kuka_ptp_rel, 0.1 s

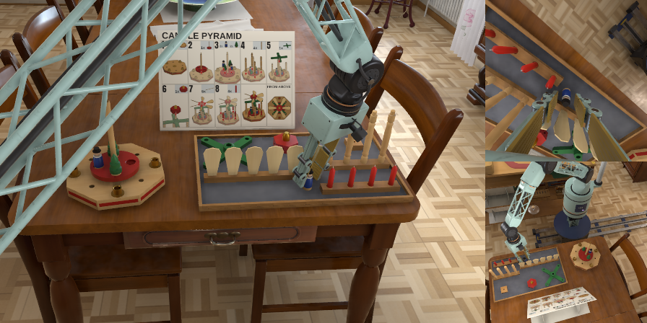R joints 53 49 88 22 43 -100, 625 -653 815, 22 13 -97, -51 86 0, 45. Torso joints 34. Base. Camera -358 -345 1544, 82 -11 -57, -11 -99 4

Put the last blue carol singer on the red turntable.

PTP_REL {A1 -0.01, A2 -0.01, A3 -0.04, A4 -0.04, A5 0.07, A6 0.02}
GRIP(11.5)
